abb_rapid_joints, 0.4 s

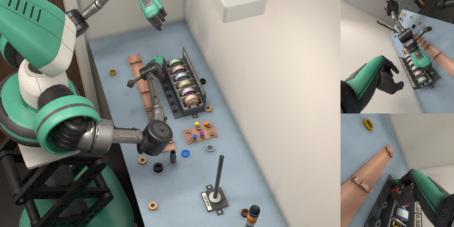R joints 68 17 -84 89 37 -42 -7, 524 125 56, 49 -2 -87, 15 99 6, 1, tips 15 34 124, 17 56 125, 6 45 63, -10 42 56, -22 42 51. L joints 56 33 -15 96 80 -101 -70, 540 183 285, 40 -7 -91, 17 98 0, 16, tips 15 -25 124, 15 -68 126, 6 -44 74, -10 -40 66, -21 -39 60. Torso joints 242. Base. Camera -47 -1054 1540, 27 53 -80, 89 -46 0
T_ROB_R: MoveAbsJ [67.7,17.0,-84.2,89.4,37.2,-42.4,-7.1], vmax, fine, tool0;
T_ROB_R: g_MoveTo 1.4;
T_ROB_R: Set_thumb [15.2,34.3,123.5];
T_ROB_R: Set_index [16.7,56.4,124.9];
T_ROB_R: Set_middle [6.4,45.0,62.7];
T_ROB_R: Set_ring [-9.8,42.3,56.0];
T_ROB_R: Set_little [-21.8,42.0,50.9];
T_ROB_L: MoveAbsJ [56.1,32.6,-14.9,96.0,80.1,-100.5,-70.3], vmax, fine, tool0;
T_ROB_L: g_MoveTo 15.6;
T_ROB_L: Set_thumb [15.3,-25.3,124.3];
T_ROB_L: Set_index [15.0,-68.3,125.7];
T_ROB_L: Set_middle [6.2,-43.7,73.9];
T_ROB_L: Set_ring [-9.8,-40.2,65.6];
T_ROB_L: Set_little [-21.0,-38.7,59.8];
Set_torso [242.2];
Set_base [0.0,0.0,0.0];

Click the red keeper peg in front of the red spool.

T_ROB_R: MoveAbsJ [67.9,17.0,-84.2,88.9,37.8,-42.0,-7.7], vmax, fine, tool0;
T_ROB_R: g_MoveTo 0.0;
T_ROB_R: Set_thumb [19.1,60.3,112.5];
T_ROB_R: Set_index [21.0,30.5,112.0];
T_ROB_R: Set_middle [6.3,45.0,62.6];
T_ROB_R: Set_ring [-9.9,42.5,56.0];
T_ROB_R: Set_little [-21.4,41.6,51.1];
T_ROB_L: Set_thumb [15.5,-25.6,124.2];
T_ROB_L: Set_index [14.8,-68.1,125.6];
T_ROB_L: Set_middle [6.1,-43.3,73.7];
T_ROB_L: Set_ring [-9.9,-40.2,65.4];
T_ROB_L: Set_little [-20.6,-38.6,59.8];
Set_base [0.0,-0.1,0.0];
